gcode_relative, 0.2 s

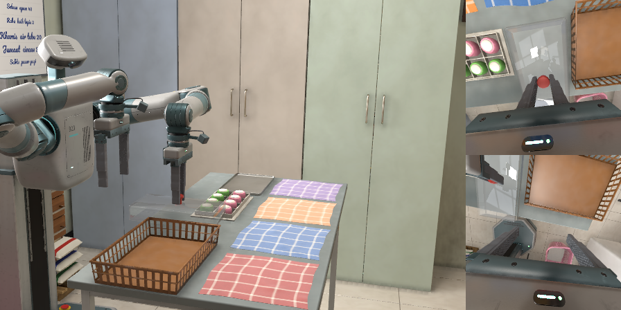R 403 -333 201, 0 0 -100, 0 -100 0, 128. L 531 -155 95, -1 0 -100, -5 -100 0, 31. Base. Camera 1005 -1646 569, -20 96 -21, 98 20 2

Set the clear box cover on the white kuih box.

T2 G91 G1 X2.5 Y2.4 Z15.3 A0.0 B0.0 C0.0 S29.6
